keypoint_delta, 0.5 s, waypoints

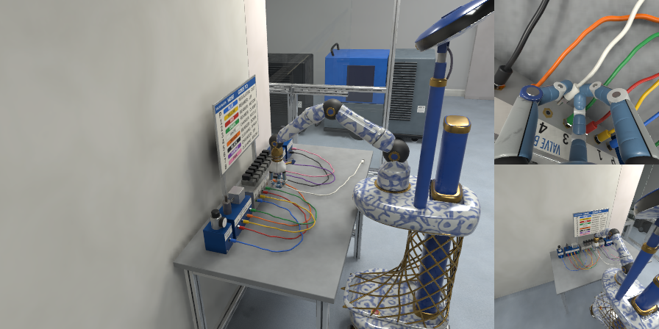R 93 1053 1824, 1 100 0, -16 0 -99, 8, tips 0 -15 146, 7 9 144, -4 8 142. Base. Camera 1928, -3 45 89, 100 7 0

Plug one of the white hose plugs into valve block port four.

R499501502497499506495499498t500523487i478483482m515485487 B500500500
